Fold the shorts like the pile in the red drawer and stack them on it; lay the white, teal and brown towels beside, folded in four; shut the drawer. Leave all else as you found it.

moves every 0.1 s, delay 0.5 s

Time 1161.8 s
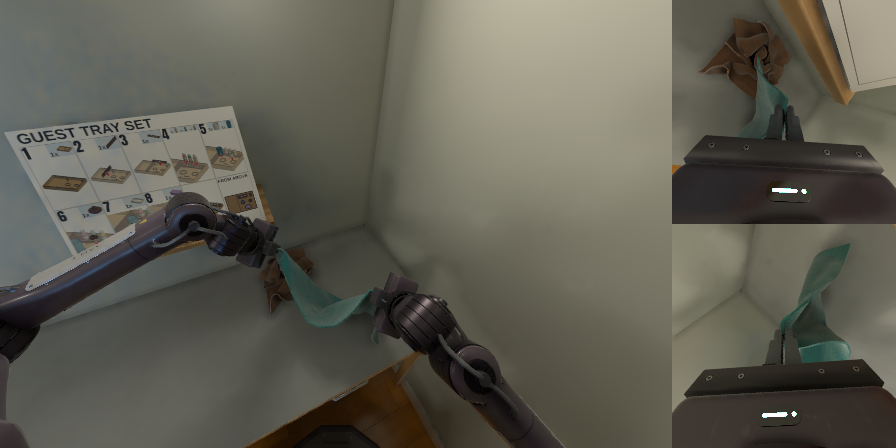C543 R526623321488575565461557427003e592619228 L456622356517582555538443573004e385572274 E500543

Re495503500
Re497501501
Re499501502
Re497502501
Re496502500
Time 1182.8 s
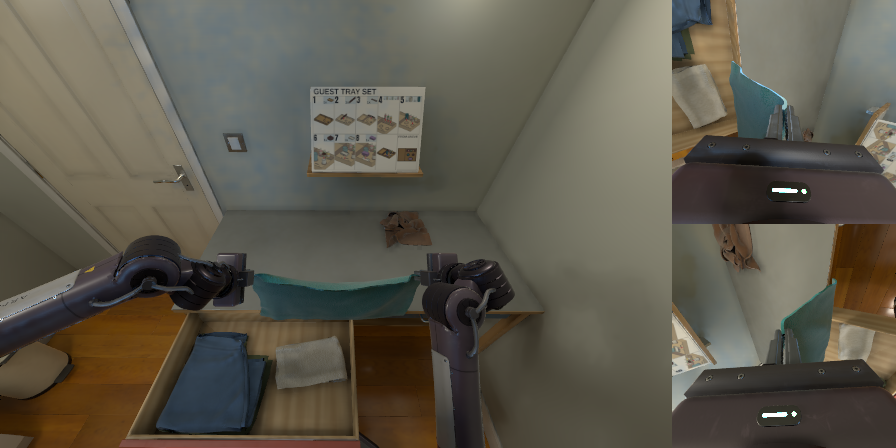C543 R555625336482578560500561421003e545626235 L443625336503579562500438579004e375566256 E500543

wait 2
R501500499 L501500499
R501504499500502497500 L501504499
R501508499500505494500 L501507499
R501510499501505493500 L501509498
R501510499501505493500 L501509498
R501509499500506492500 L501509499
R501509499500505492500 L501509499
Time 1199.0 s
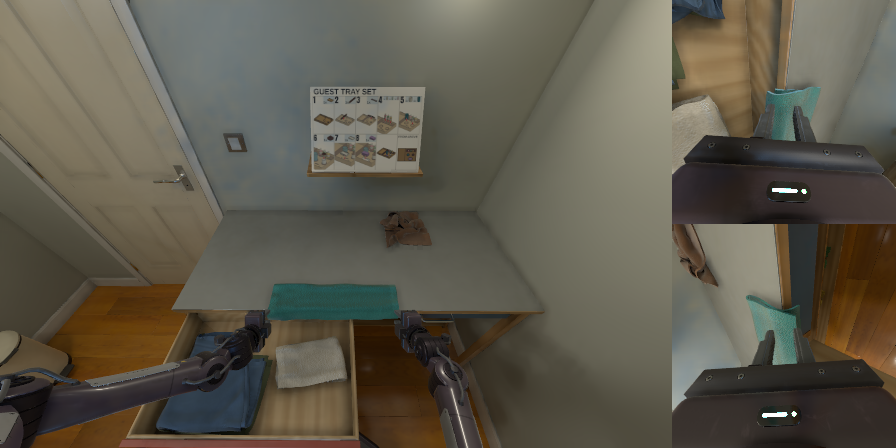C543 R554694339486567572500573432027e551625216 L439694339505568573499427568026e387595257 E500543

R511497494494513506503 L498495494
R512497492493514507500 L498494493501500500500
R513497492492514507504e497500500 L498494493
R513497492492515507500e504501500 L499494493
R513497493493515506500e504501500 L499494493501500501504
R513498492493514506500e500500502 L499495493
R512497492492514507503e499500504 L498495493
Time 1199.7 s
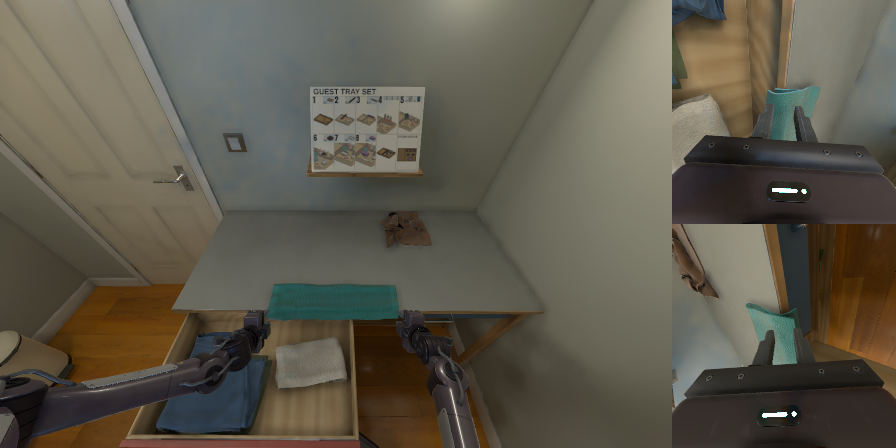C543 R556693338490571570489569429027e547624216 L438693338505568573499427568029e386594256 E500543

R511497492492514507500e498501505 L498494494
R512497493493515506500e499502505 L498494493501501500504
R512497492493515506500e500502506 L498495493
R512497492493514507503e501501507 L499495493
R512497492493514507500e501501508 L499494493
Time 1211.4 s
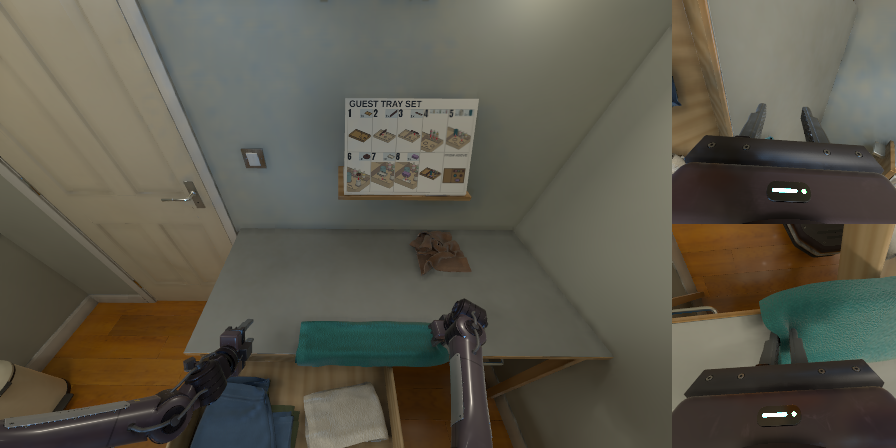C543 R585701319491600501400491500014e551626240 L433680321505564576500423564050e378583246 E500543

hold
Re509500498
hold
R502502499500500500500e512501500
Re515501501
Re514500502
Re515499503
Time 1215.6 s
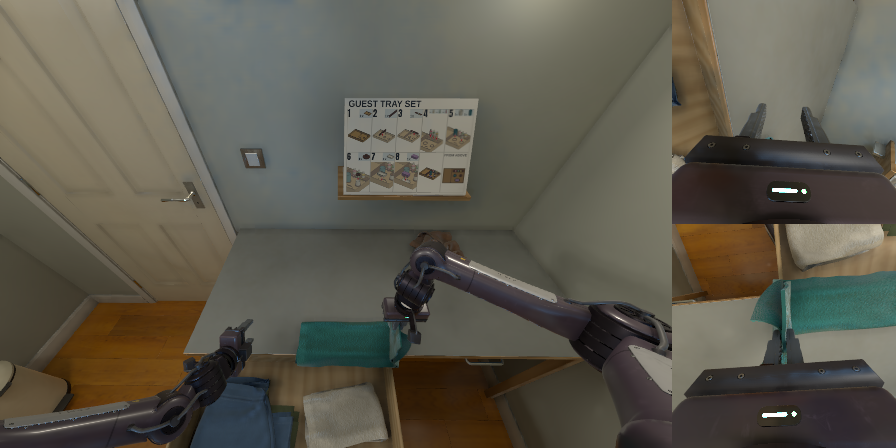C543 R543667319500600500400500500007e605585279 L432680321505564576500423564050e377582246 E500543

R472503499e473497516
R472504499e473503512
R472504499
R472503499500500499500
R473503499
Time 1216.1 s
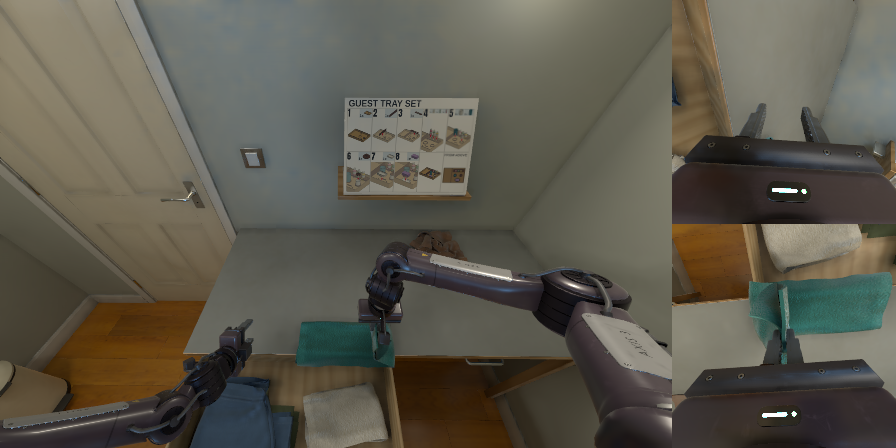C543 R527669319500600499400500500007e594580292 L432679321505564576500423564050e377582246 E500543

R476507499
R480510499
R482512499
R483512499
R483512499
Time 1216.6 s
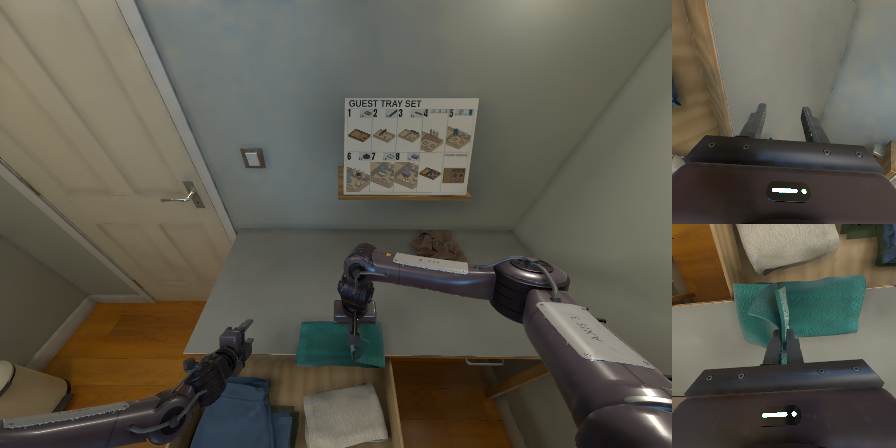C543 R511672319501600499400501501007e579581298 L432680321505564576500423564050e377582246 E500543

R483512499
R483512499
R483512499
R483512499
R482512499
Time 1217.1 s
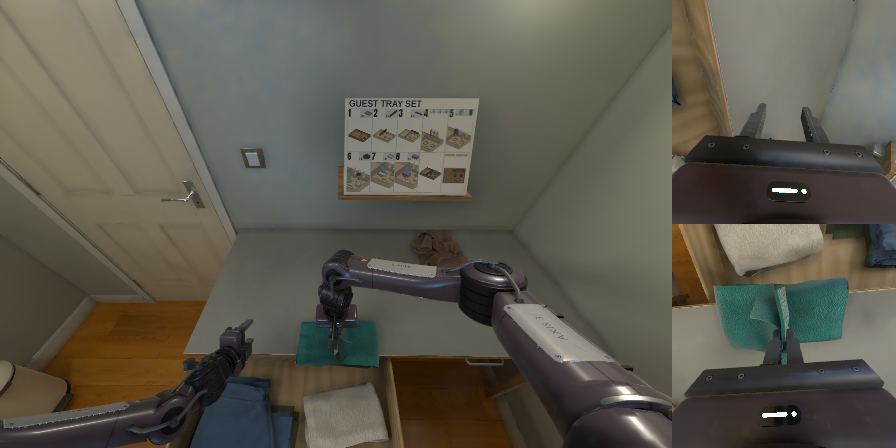C543 R500678319501600499400501501007e567585299 L433680321505564576500423564050e377582246 E500543

R485512499
R490510499
R492510499
R492510499
R492510499
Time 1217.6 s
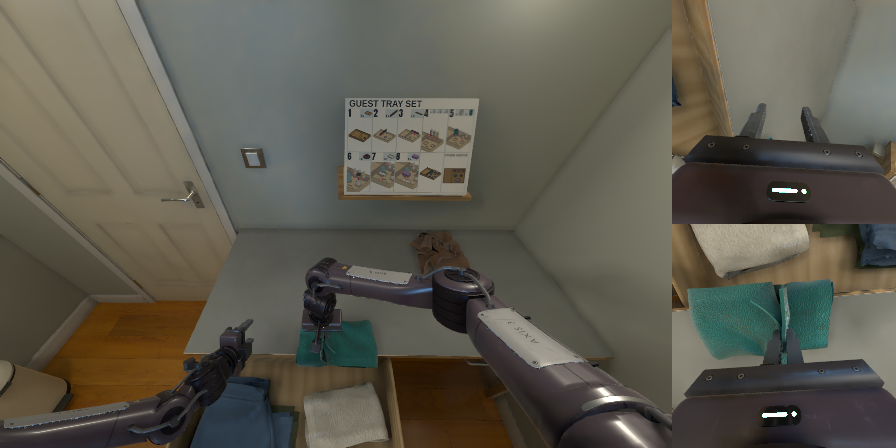C543 R490685319501600499400501501007e556588298 L433680321505564576500423564050e377582246 E500543

R492510499
R494510499
R495509499501500501500
R497508498501500502500
R498509499
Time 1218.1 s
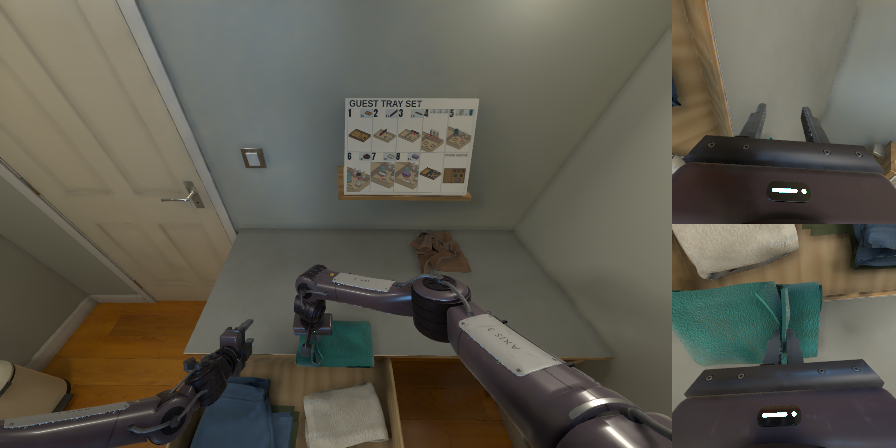C543 R483692319501600499400501501007e547591296 L433680321505564576500423564050e377583246 E500543

R498507499
R500504499500500501500
hold
hold
R501499500
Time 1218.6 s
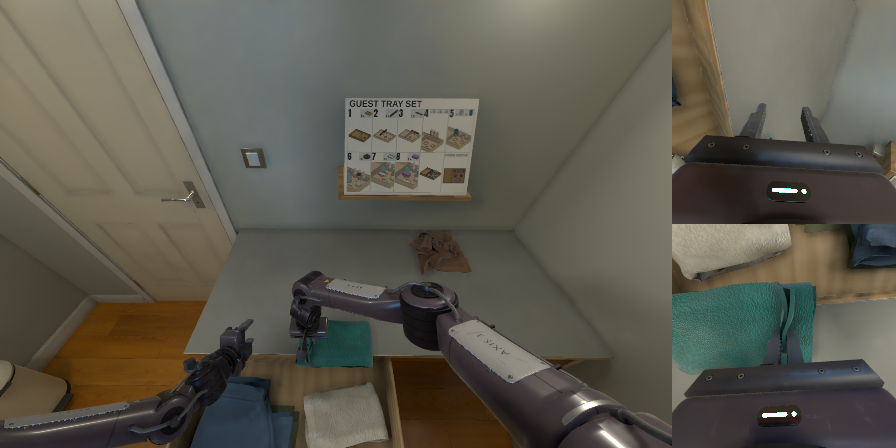C543 R480697319500600500400500501007e542593294 L433680321505564576500423564050e378583246 E500543

hold
hold
hold
hold
R501499499
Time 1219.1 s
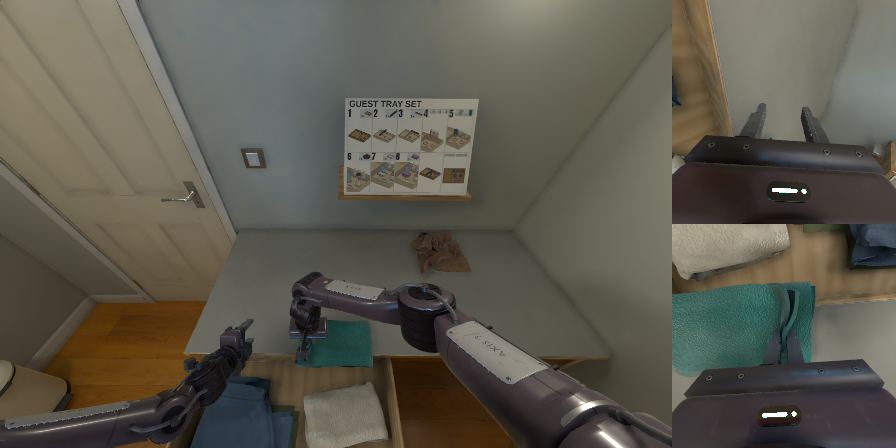C543 R480698319500600500400500500008e540594293 L433680321505564576500423564050e378583246 E500543

hold
hold
hold
R501499499
hold
hold
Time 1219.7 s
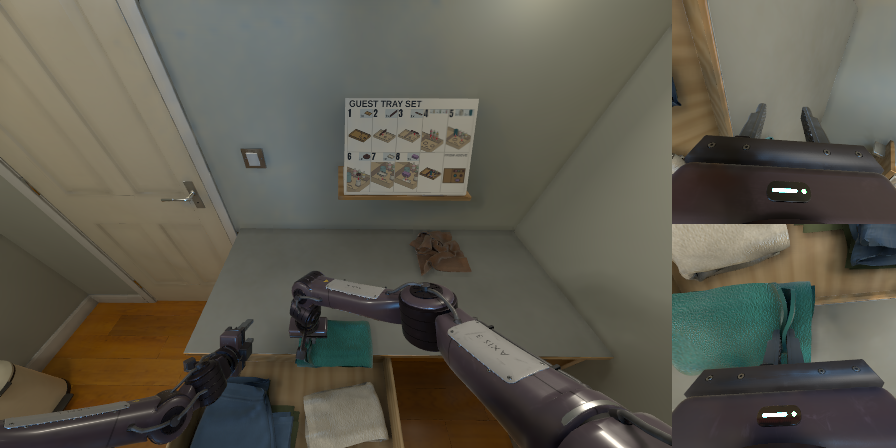C543 R480697319500600500400500500008e541593294 L433680321505564576500423564050e377583246 E500543

hold
R501500499500500500533
hold
hold
hold
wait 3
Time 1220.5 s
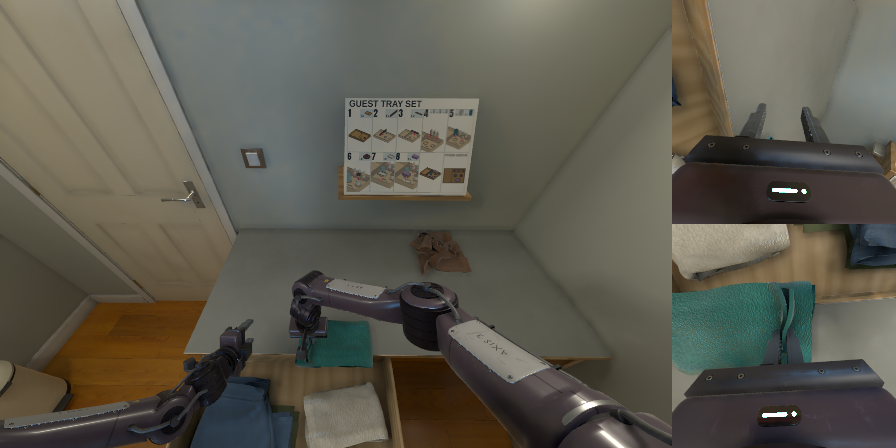C543 R480697319500600500400500500008e541593294 L433680321505564576500423564050e377583246 E500543

hold
hold
hold
hold
R502499498
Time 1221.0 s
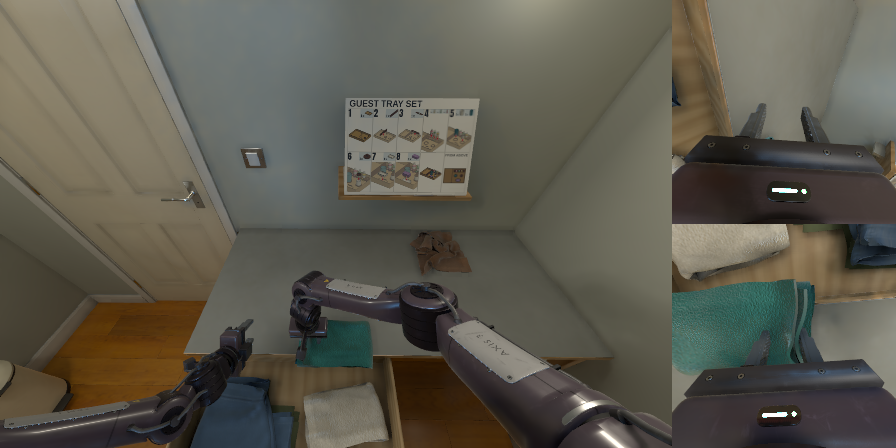C543 R480697319499600500400499500041e541593293 L433680321505564576500423564050e378582246 E500543

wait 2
R501499499
hold
R498500499500500501500
R494502498500500502500
R491502498500500503497
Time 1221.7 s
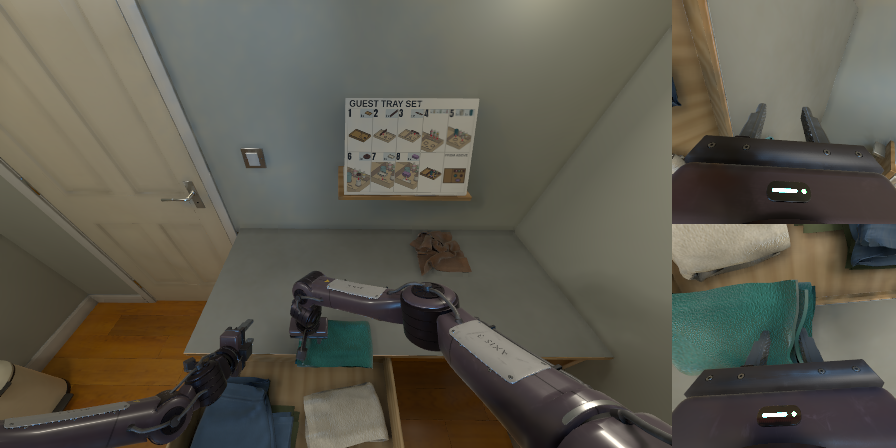C543 R480697319499600500400499500041e542593293 L433680321505564576500423564050e378583246 E500543

R491499498500500503509
R491496498500499503500
R491496499501499503500
R493492500501500503500
R495485499
R497481499500500502500
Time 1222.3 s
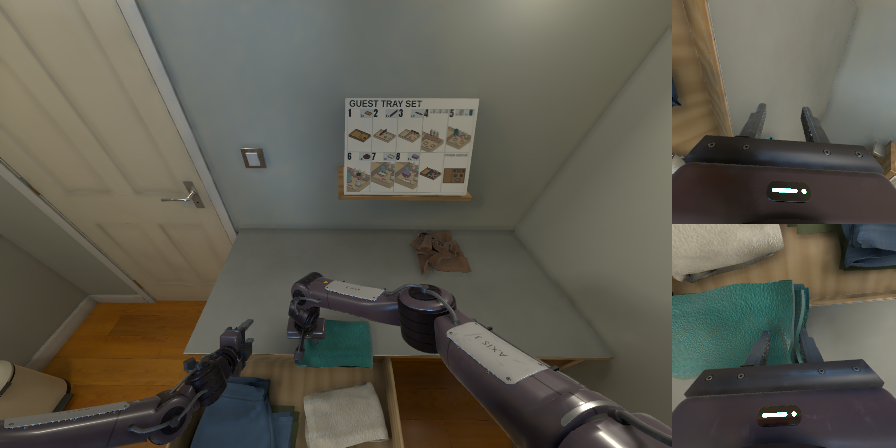C543 R477698319497600499400497501041e541594293 L433680321505564576500423564050e378583246 E500543

R498481499500500502500
R498481499500500502500
R498481499
R499486499500500501500
hold
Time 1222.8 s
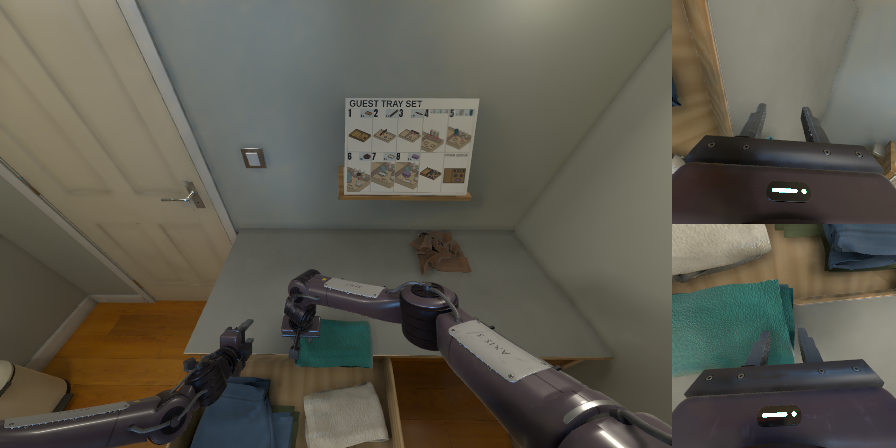C543 R473692319492600500400492500040e541593293 L433680321505564576500423564050e378583246 E500543

R501498499
hold
hold
hold
B495500500
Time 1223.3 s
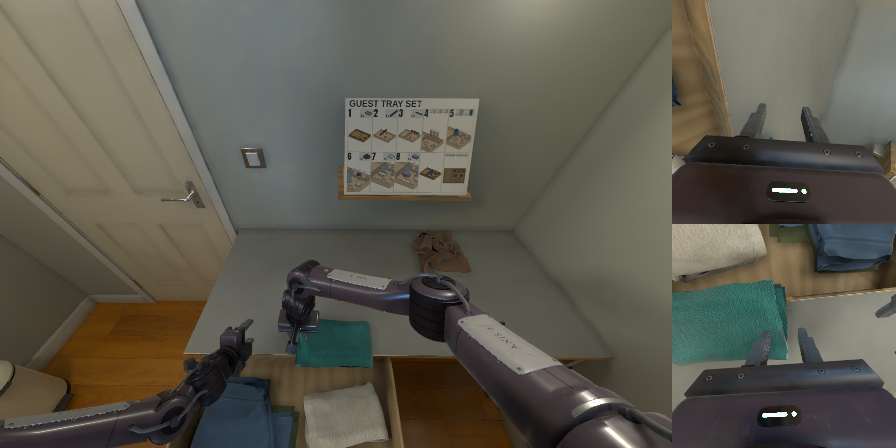C543 R471684319489599500401489500040e545591296 L433680321505564576500423564050e378583246 E500543

B482500500
B467501500
B455501500
B449501500
B452500500
B463500500
B478500500
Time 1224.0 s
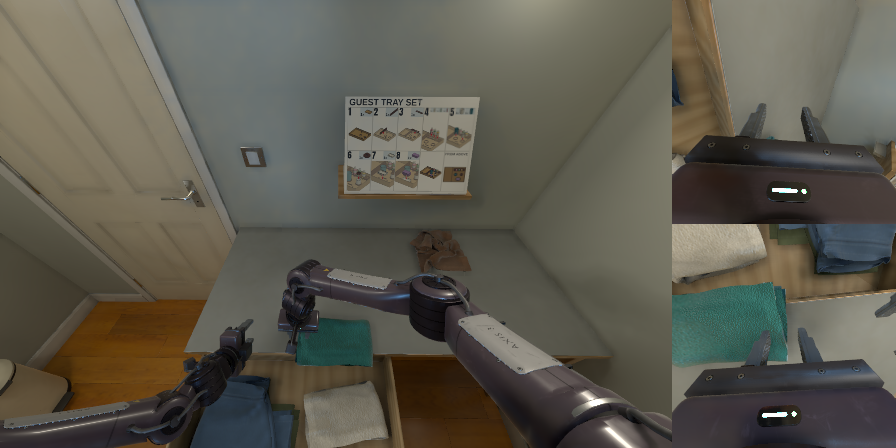C543 R471684317489599499401489500040e545590293 L433680320505565576500424565050e378582243 E500543

hold
hold
hold
hold
hold
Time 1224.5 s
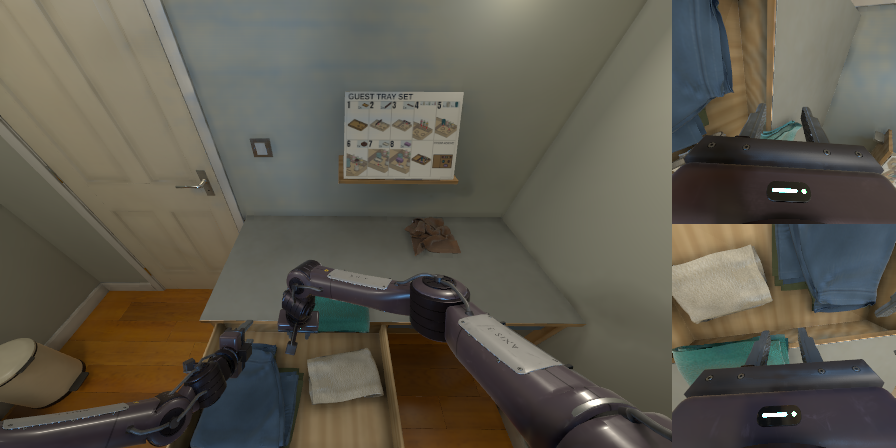C542 R471683320489599501401489499040e545591300 L433679322505564577500423564050e378583249 E500543

hold
hold
L501500501
hold
hold
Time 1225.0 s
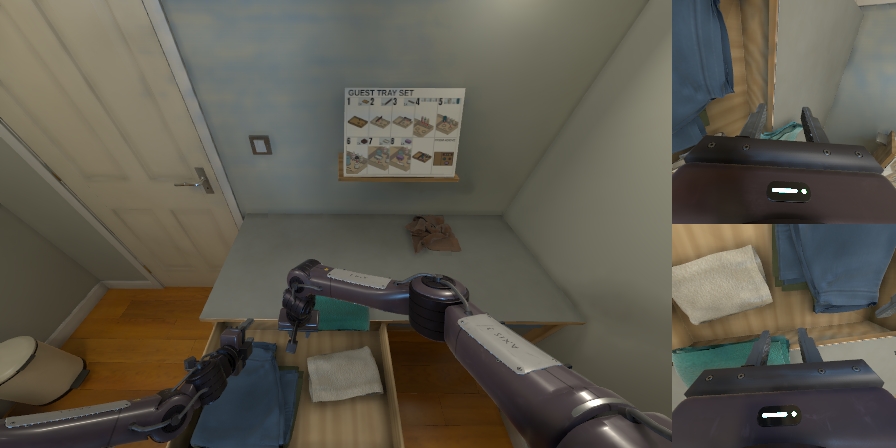C543 R471684318489599499401489500040e545590294 L433680321505565576500424565050e378582244 E500543

R501499498
R500499497500499501500
R498501496500498502500
R495502495500496503500
R493503494500495504500
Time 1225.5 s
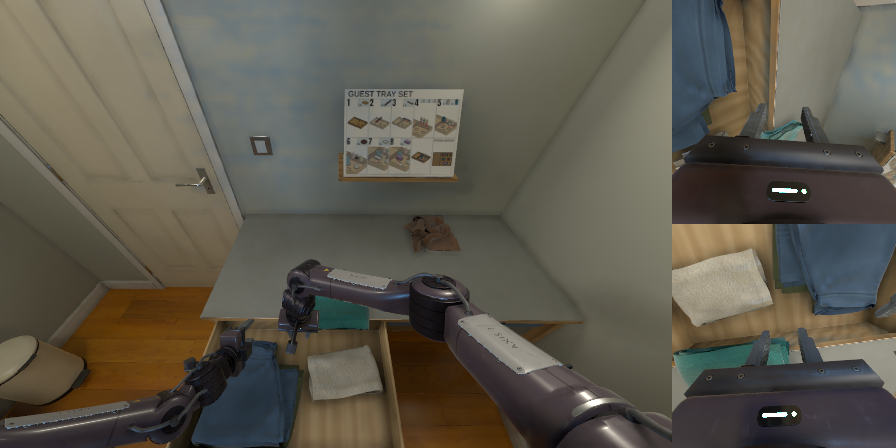C543 R471684319489599500401489500040e545591296 L433680321505564576500424564050e378583246 E500543

R490504494501493506500e503509495
R487505492501491508500e505512493 L501499499
R485505491502491509500e505511493
R484504490503490510500e505511492
R482503491504488511500e506513491
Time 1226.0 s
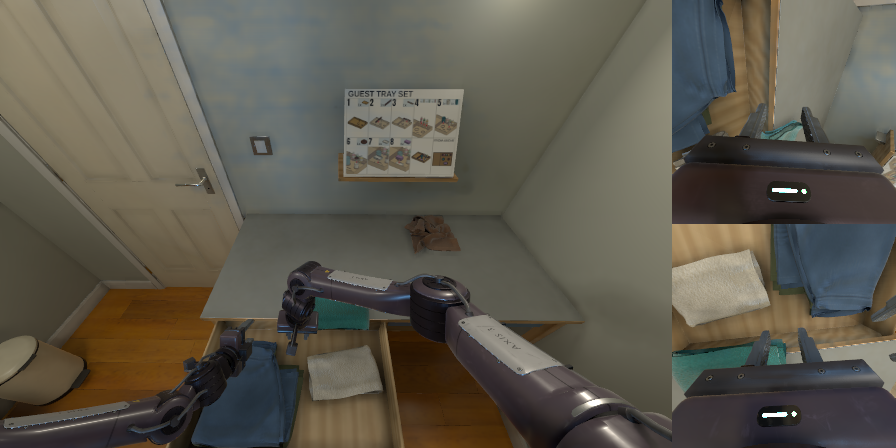C543 R470685318487599499401487496040e546591296 L433680321505564576500423564050e378583246 E500543

R482503492505487512500e507514490
R482503492507488513500e508515488
R481501493509488513500e509515486
R483500494511488513500e509517485
R485499497512488513500e511517484
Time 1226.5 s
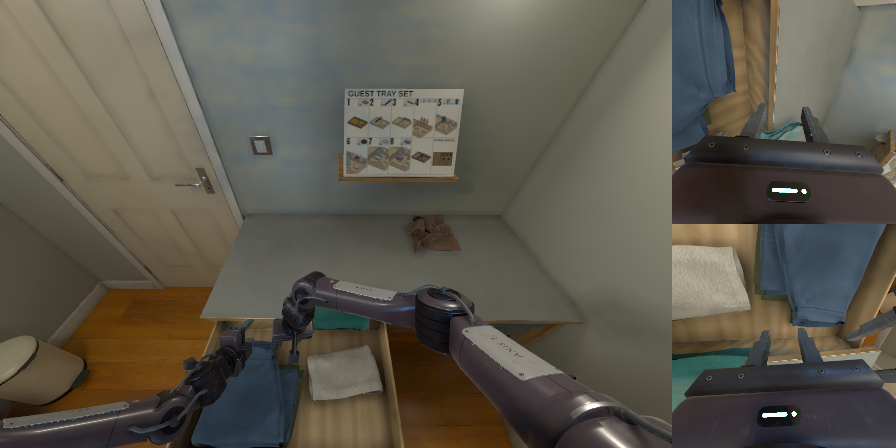C543 R462688313472596498406473480040e549597292 L433679321505564576500423564050e378582246 E500543

R487498499514489512500e511516483
R490496502517490511500e511516481
R494496504519491510500e512516479
R499496506521492508500e513515478
R504496508522494506500e513514477
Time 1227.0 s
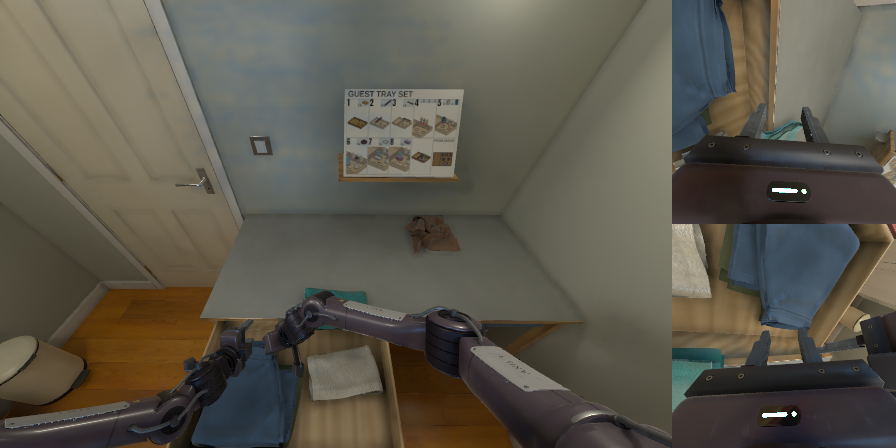C543 R451689310450587502423457453040e554606285 L433680321505564576500423564050e378583246 E500543

R509496511523495504500e513513476
R514497512524496501500e512512475
R520497512525498498500e512511474
R525498512525500495500e513509474
R530499512524500492500e512508474
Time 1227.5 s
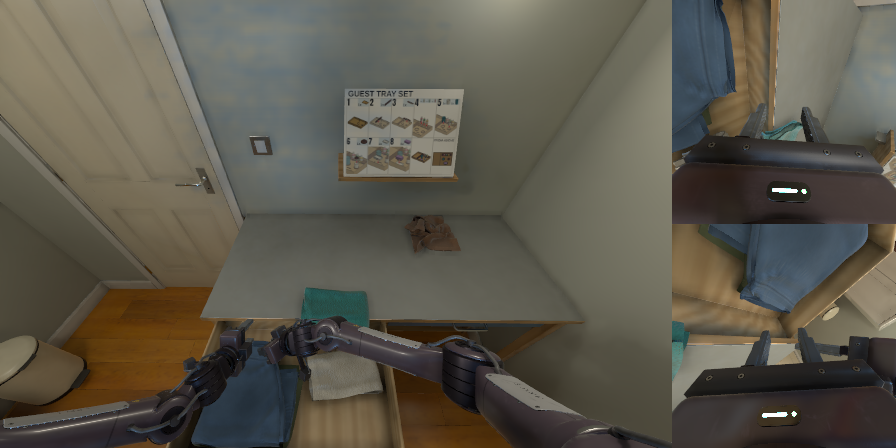C543 R446687312433572517442464427040e561614274 L433679321505564576500423564050e378582246 E500543

R534500511523501489500e511507474
R538501509522502487500e511505475
R540501507521502485500e511504475
R543501506519502484500e510503476
R544501504517502483500e510502477
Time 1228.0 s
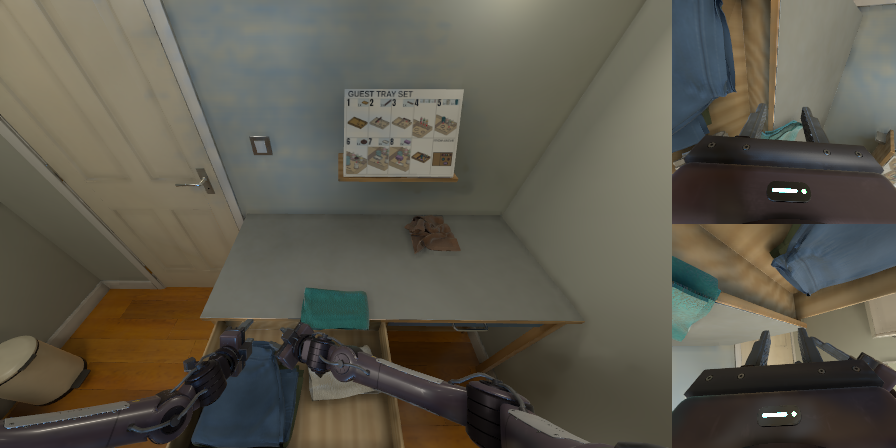C543 R455686319431559543447501415040e569621260 L433680321505564576500423564050e377583246 E500543

R545501502515503481500e509501479
R544501499513503481500e508500480
R543501497512503481500e508499481
R542501496510503481500e507498483
R538500495508502482500e506498484
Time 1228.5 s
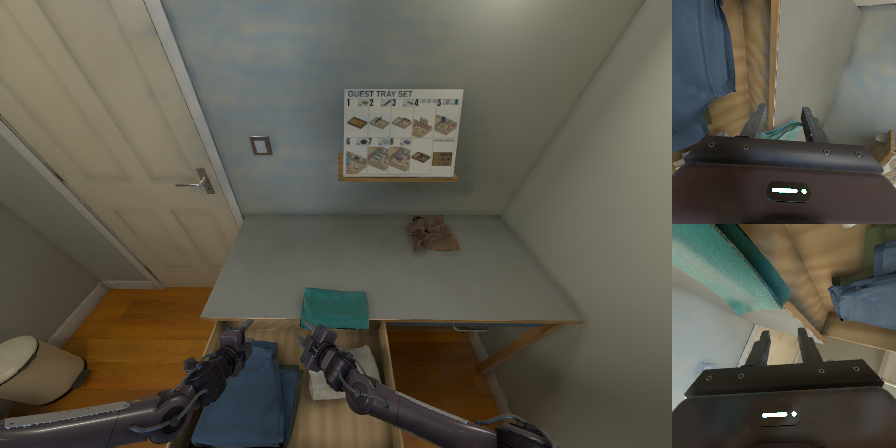C543 R476687325447552567452547426040e576623246 L433680321505564576500423564050e377583246 E500543

R535499495507502483500e506498486
R532499495505502485500e505498488
R528499494504502487500e504498489
R524499494503502489500e503498491
R519498495502501491500e502499494
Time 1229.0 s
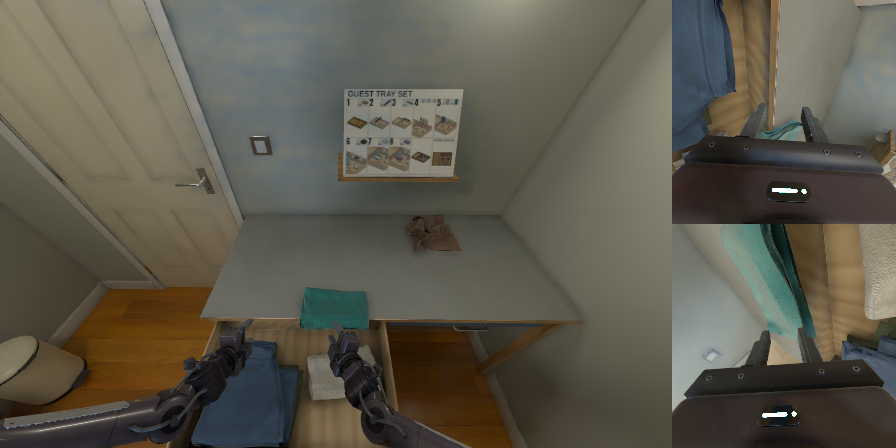C543 R500688325469549582472577443040e582623235 L432680321505564576500423564050e377582246 E500543

R514499496502501493500
R509499497501501496500
R504499498
hold
R501500499501500500500
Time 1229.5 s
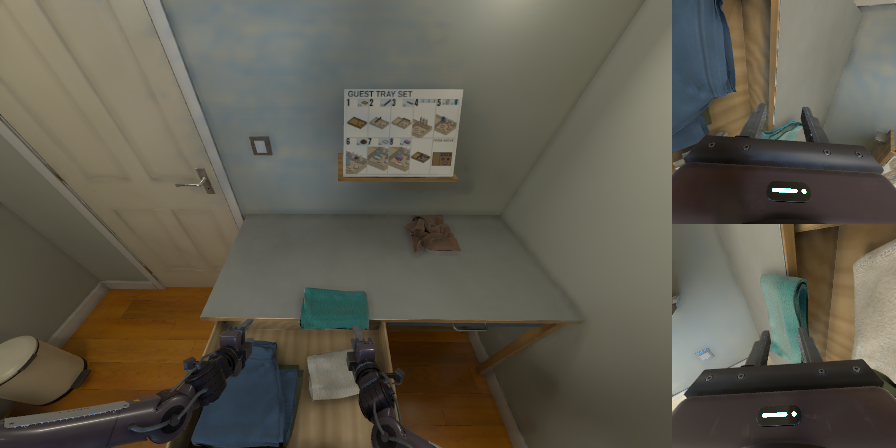C543 R516687322485547587494587451040e585621228 L432680322505564576500423564050e377583246 E500543

hold
R501499499500500500500
R501500499500500500506 L508501498502500500503
R501503499501500500500 L523505497505500500500
R501505500502500500511 L534508496507500500507
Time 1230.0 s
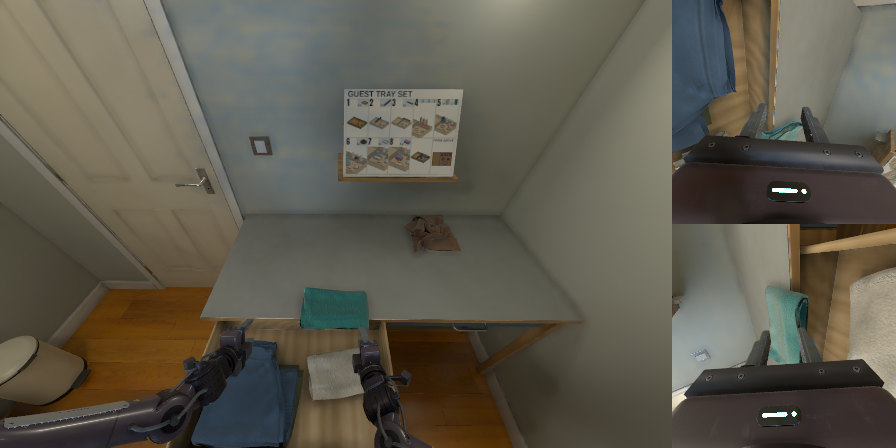C543 R520687321490547588500588453040e586621227 L432680322505564576500423564050e377583246 E500543

R502505500503500500500 L537509496507500500500
R501505500503500500516 L537508496507500500503
R501506500502500500500 L536508496508500501500
R501506500502500500500 L534510497507500500500
R501506500502500500500 L530512500506500500500e530526505
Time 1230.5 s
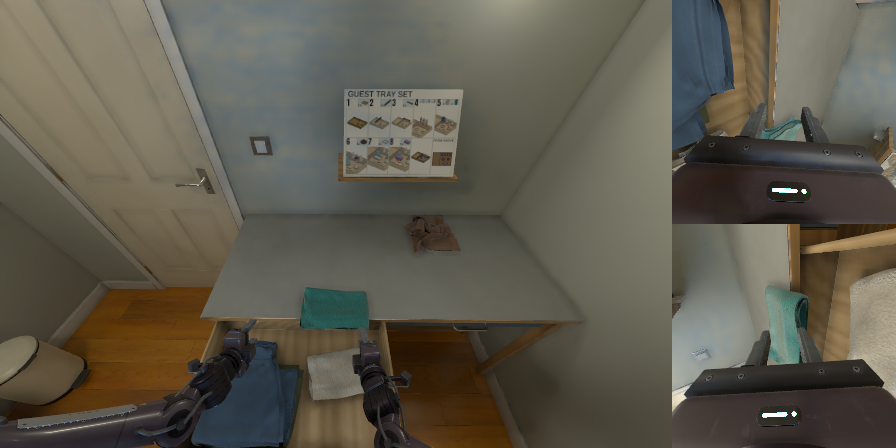C543 R520688321490546588500589454040e586621227 L437681321505561579500421562050e380587247 E500543

R501507500502501500505 L527513502505500500503e529522505
R501508500 L526512502505500500500e529520503
R501508500502501500503 L526513501505501500500
R500507500 L526514501504501500500
R500507500501500500503 L526513501504500499503
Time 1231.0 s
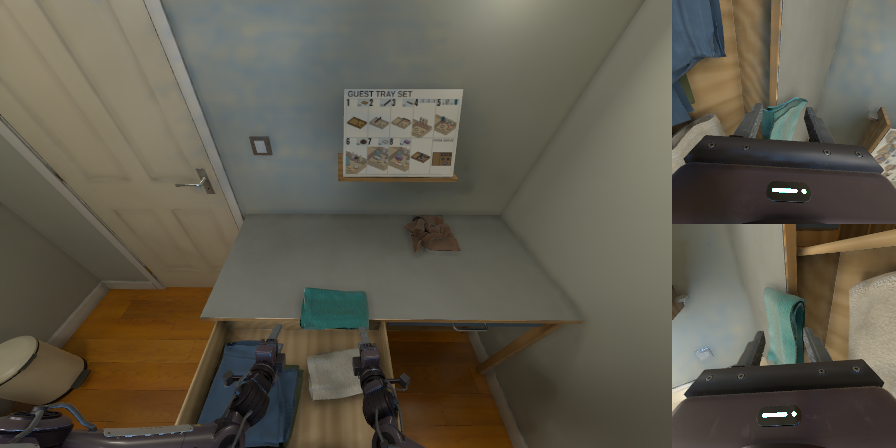C543 R521691322490542590500591458056e583622228 L457686320506550586500414550060e394606249 E500543

R501508500502500500500 L526513502504500499500
R501507500 L521510501504500500500
L510504500
hold
hold
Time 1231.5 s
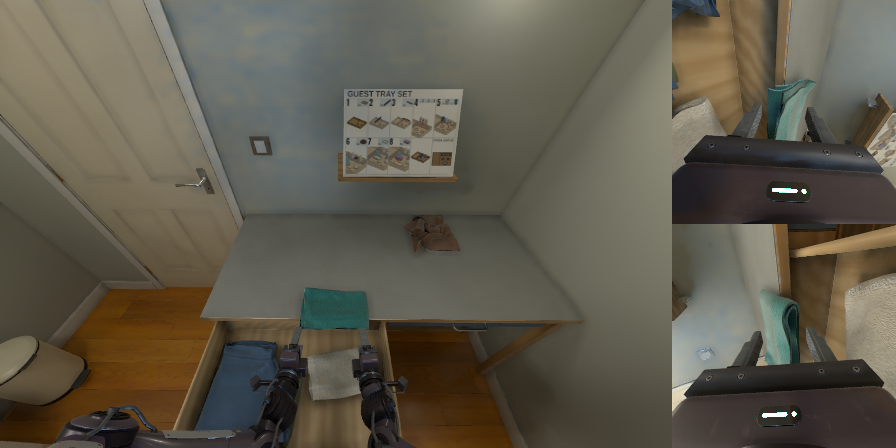C543 R521696322491539592500592461064e578624228 L471694321506542591501409542063e411617250 E500543

L499500499
hold
R500500499
R499500499
hold
